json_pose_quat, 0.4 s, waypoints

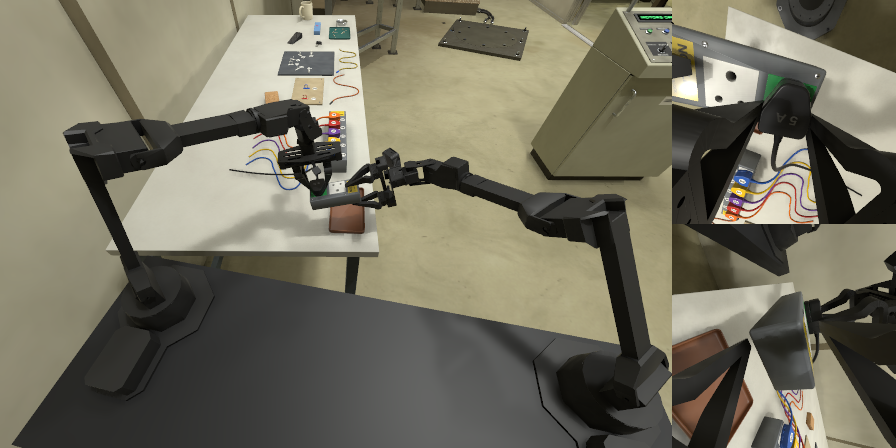R 397 78 964, -27 91 -31, -6 30 95, 66. L 393 171 982, 3 -14 -99, -27 95 -15, 39. Camera -133 15 1500, 61 12 -78, 20 -98 0
{"right": {"position": [0.397, 0.078, 0.964], "rotation": [0.092, 0.101, -0.802, -0.582], "gripper": 0.066}, "left": {"position": [0.393, 0.171, 0.982], "rotation": [0.004, -0.136, 0.988, -0.074], "gripper": 0.039}}

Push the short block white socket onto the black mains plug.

{"right": {"position": [0.395, 0.085, 0.961]}, "left": {"rotation": [0.004, -0.136, 0.988, -0.073], "gripper": 0.029}}
